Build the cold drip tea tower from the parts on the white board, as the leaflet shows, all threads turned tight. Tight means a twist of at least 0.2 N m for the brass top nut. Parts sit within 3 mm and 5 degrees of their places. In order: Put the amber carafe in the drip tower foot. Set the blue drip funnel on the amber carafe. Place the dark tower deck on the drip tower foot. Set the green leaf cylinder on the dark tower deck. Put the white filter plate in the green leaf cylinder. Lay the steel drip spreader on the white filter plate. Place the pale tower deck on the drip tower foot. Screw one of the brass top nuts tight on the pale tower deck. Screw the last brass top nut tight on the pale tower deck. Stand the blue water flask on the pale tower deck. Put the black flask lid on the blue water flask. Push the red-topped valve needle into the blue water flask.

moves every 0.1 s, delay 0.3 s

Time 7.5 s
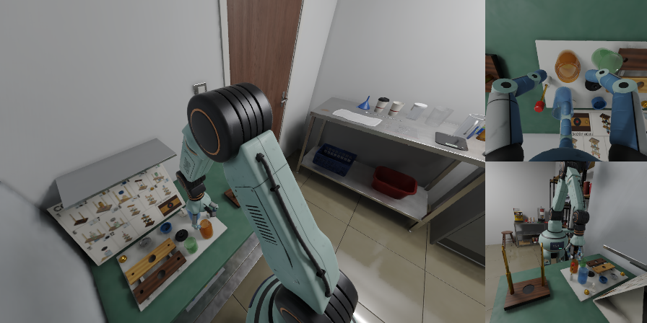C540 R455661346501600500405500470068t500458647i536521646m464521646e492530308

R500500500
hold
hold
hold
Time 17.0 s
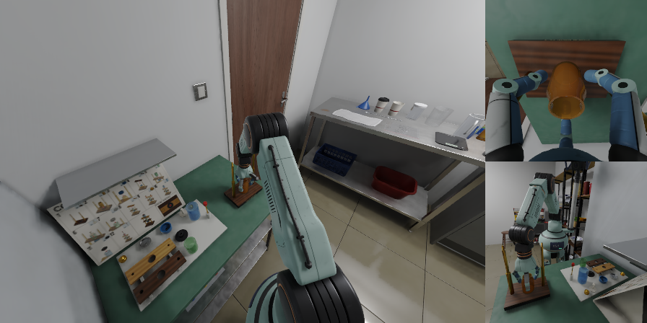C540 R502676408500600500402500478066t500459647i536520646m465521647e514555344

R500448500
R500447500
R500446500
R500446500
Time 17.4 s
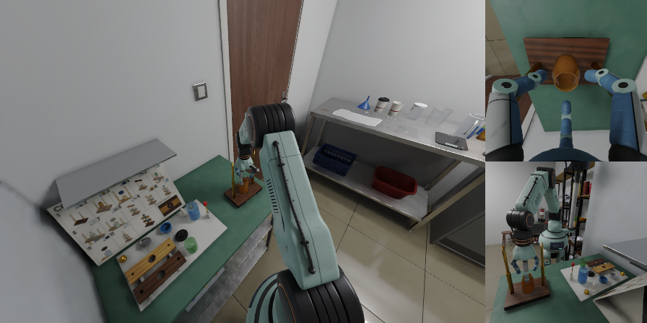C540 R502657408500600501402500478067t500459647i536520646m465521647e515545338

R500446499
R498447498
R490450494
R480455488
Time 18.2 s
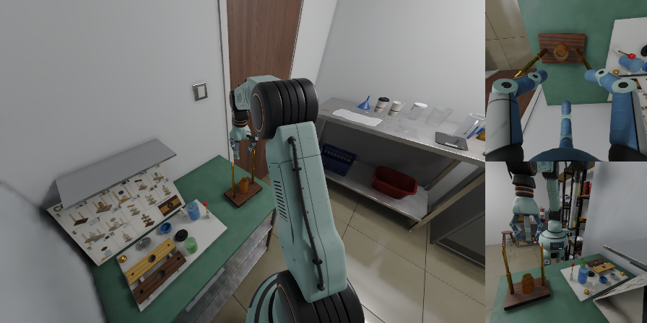C540 R494614403500600501402500479067t500459647i536520646m465521647e515529321

R455508472499500501500
R457515473
R460523474
R463529476
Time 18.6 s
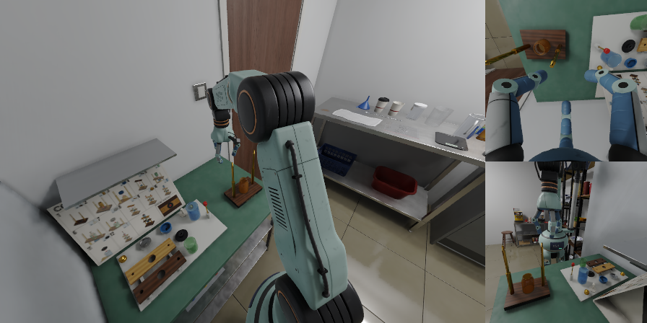C540 R475613391500600501402500479067t500459647i536520646m465521647e509526314

R464532477
R464533477
R464533476
R464533476
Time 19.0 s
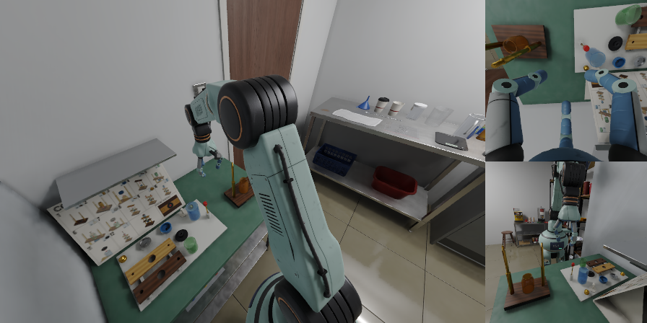C540 R458625380500600500402500479067t500459647i536520646m465521647e501528313

R464532477
R464533477
R465533478
R465533477
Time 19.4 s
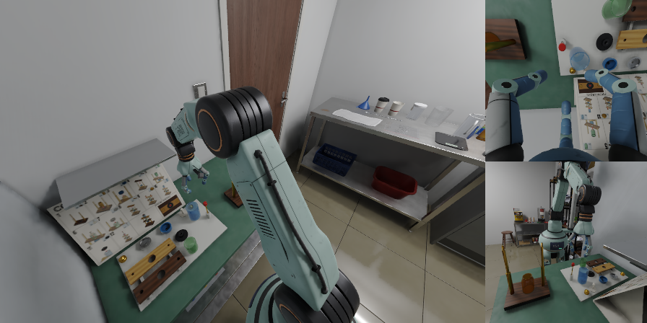C540 R442639370500600501402500478067t500459647i536520646m465521647e491533313

R465533477
R465532477
R465533478
R467534478
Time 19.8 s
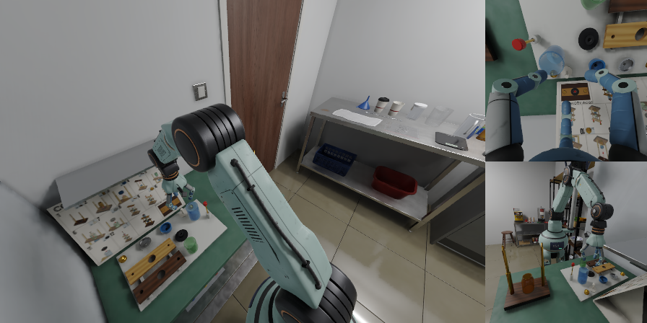C540 R426654360500600500402500478067t500459647i536520646m465521647e480542313

R471535481
R477534485
R487527492
R495517497
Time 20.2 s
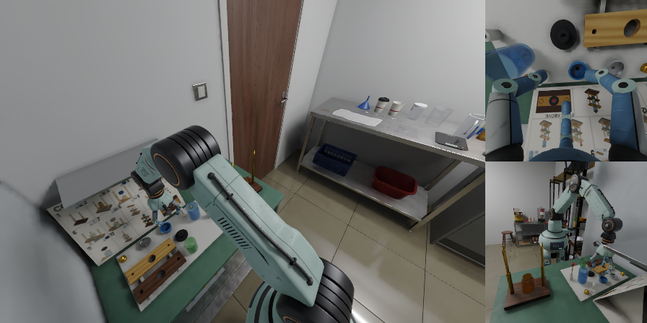C540 R411669351500600501402500478067t500459647i536520646m465521647e468553313

R499509499
R500505499499500500500
hold
hold
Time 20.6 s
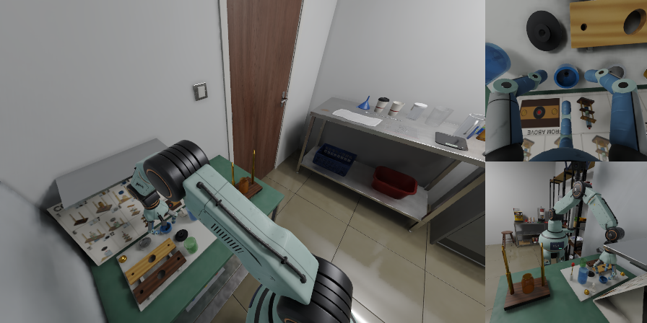C540 R408677349500600501402500478067t500459647i536520646m465521647e464559313

R500500501
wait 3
R498511502t500502500i497499500m503498500
R497521504t500506499i492496499m508495499
R498522503t500503500i497498500m503498500
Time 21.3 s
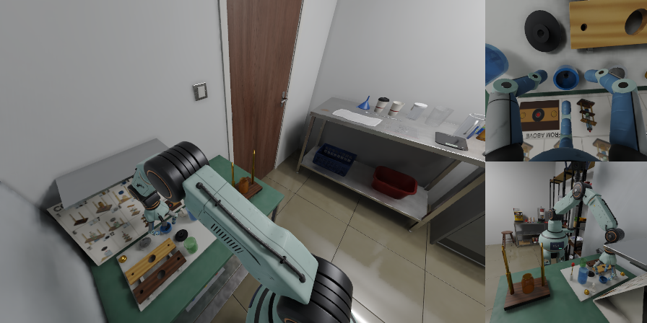C540 R408678349500600500402500478067t500459647i536520646m465521647e464560313

R499516501t500499500i502501500m498501500
R500510500
R500505500
R500502500
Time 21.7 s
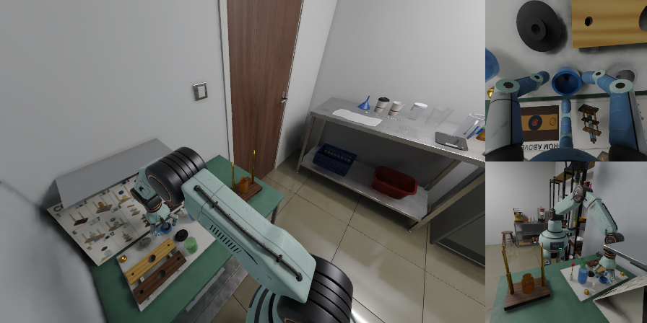C540 R407685350500600500402500478057t500462646i531518646m469518646e462566315

hold
hold
hold
Rt500504500i496498500m504498500
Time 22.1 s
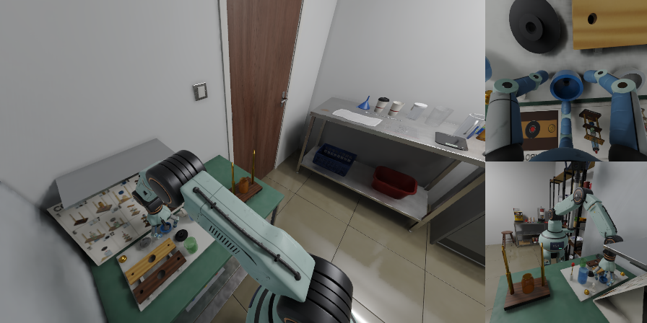C540 R407688350500600500402500478064t500460646i535520646m466520646e461567315

hold
Rt500504500m504498500
Rt500504500i496498500m504497500
Rt500504500m504497500
Rt500504500i497498500m504498500
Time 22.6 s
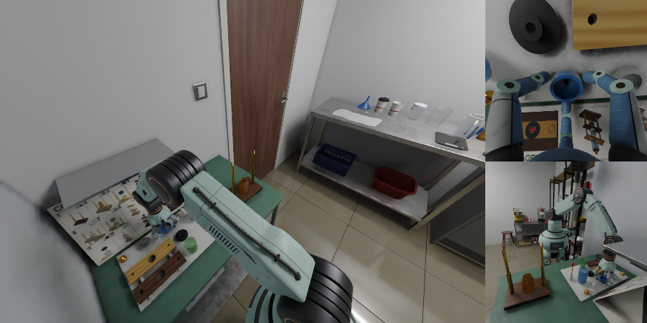C540 R407688350500600500402500478056t500464646i531518646m469518646e461567315

Rt500504500i497498500m504498500
Rt500502499m503498499
Rt500506498i492495497m508495497
Rt500510497i487492495m513492495
R500493500t500510497i486492495m514492495
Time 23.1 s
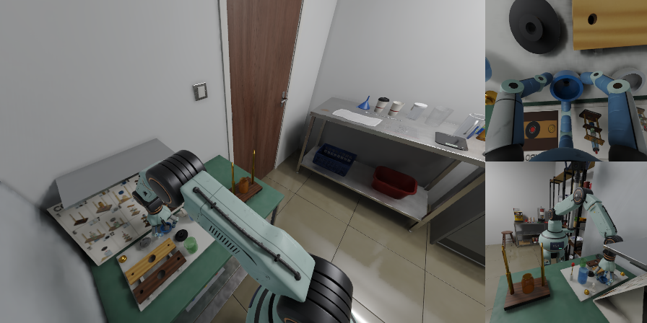C540 R407687350500600500402500478049t500468647i529517647m472516647e461567315

R501481500i487493496
R505469503m513493495
R511459507
R520455512
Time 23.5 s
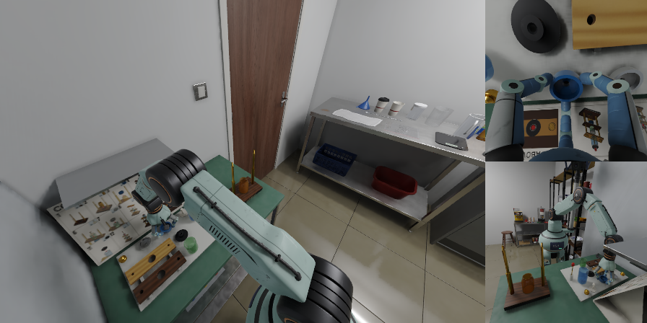C540 R407684350500600500402500478047t500468646i528516646m473515646e462564315

R527457517500500500500
R532462520
R537465523
R539467524
